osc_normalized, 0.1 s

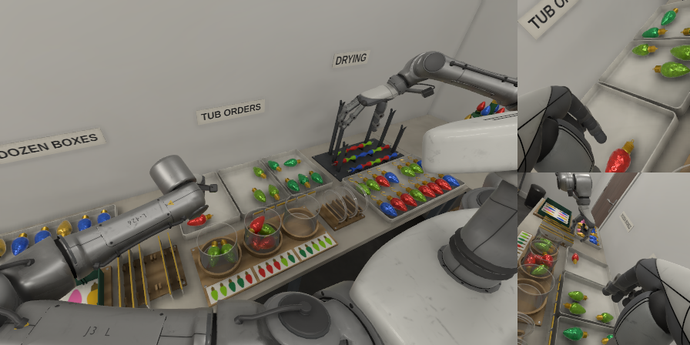R 518 -311 315, 7 15 -99, 38 91 17, 104, tips 9 -10 133, 25 112 135, 7 113 135, -11 113 131. L 569 246 144, -1 0 -100, -91 42 1, 27, tips 14 -21 134, 16 -81 135, 7 -47 80, -11 -44 71. Base. Camera 31 328 685, 69 -37 -62, -46 -89 2

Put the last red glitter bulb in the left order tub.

[0.000, 0.000, 0.000, 0.000, 0.000, 0.000, -1.00, 0.000, 0.000, 0.000, 0.000, 0.000, 0.000, 0.000, 0.000, 0.000, 0.000, 0.000, 0.000, 0.082, 0.006, -0.062, 0.000, -0.002, 0.166, 0.47, 0.000, 0.000, 0.000, 0.000, 0.000, 0.000, 0.000, 0.000, 0.000, 0.000, 0.000, 0.000, 0.000, 0.000, 0.000]
